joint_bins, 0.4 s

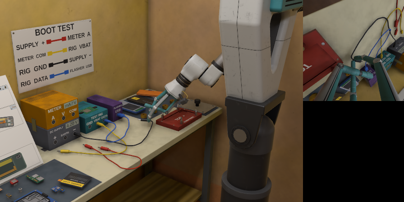R joints 74 66 -129 93 0 -2 77, 568 -336 31, 50 34 -80, 66 45 60, 34, tips 0 53 154, 8 3 199, -8 3 200. Torso joints 495. Base. Camera -296 766 646, 57 -74 -36, -79 -62 1

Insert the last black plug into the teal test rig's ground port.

135 129 123 136 130 119 132 64 128 128 128 128 128 128 128 128 128 128 128 128 128
